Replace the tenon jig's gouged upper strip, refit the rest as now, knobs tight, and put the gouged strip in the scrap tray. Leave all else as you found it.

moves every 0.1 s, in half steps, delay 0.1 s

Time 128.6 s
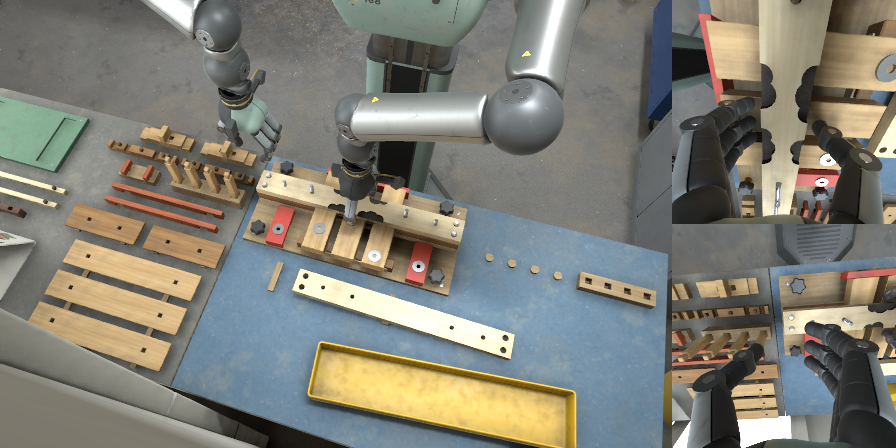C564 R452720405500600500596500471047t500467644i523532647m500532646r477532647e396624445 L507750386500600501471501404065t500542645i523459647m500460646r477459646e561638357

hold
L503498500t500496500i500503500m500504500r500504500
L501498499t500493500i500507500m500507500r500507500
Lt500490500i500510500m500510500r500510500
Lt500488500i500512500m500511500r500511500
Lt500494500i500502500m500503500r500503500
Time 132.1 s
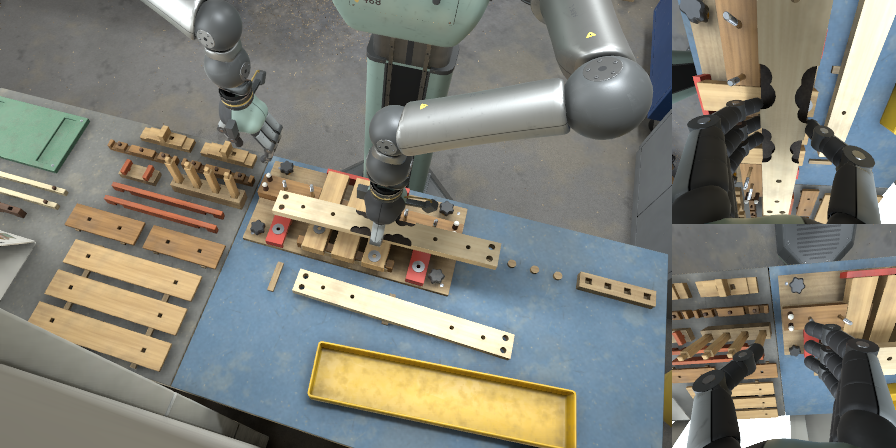C564 R452720405500600500596500471047t500467644i523532647m500532646r477532647e396624445 L520736362500600500470500404046t500532644i523468646m500468646r477468646e582626354

L552500418499498499500
L552500418500496500500
L551504419500494500500
L552506418500494500500e528504501
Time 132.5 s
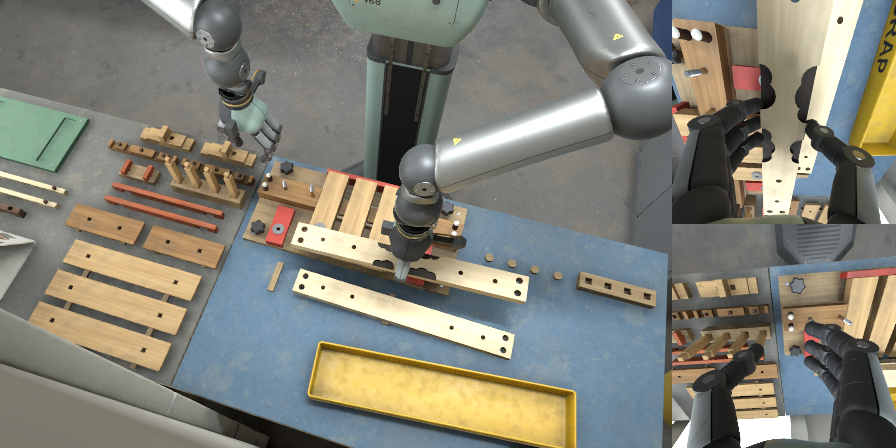C564 R452720405500600500596500471047t500467644i523532647m500532646r477532647e396624445 L531736344500600501472500404046t500532644i523468646m500468646r477468646e593626354

L552508418500494500500e523504502
L548508419500492503500
L549508421500492503500e521530497
L548508425500494500500e514530496
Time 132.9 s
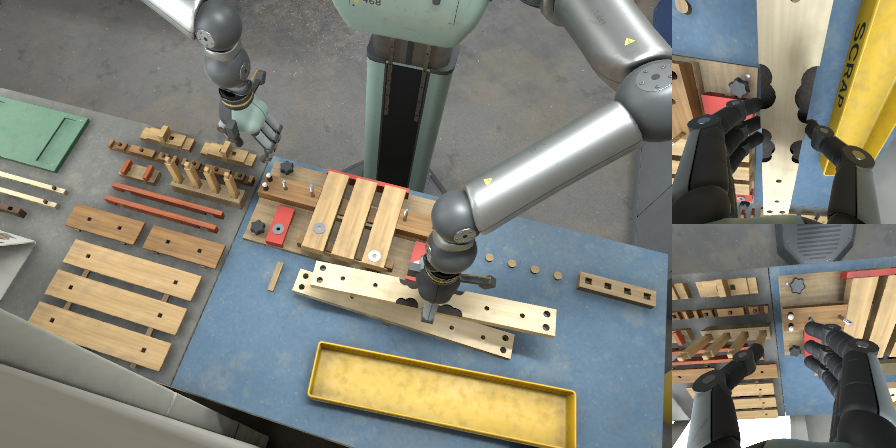C564 R452720405500600500596500471047t500467644i523532647m500532646r477532647e396624445 L542739325499600501477501403046t500532644i523468646m500468646r477468646e599628354

L538506443500496500500
L523500462500496500500
L512498484
hold
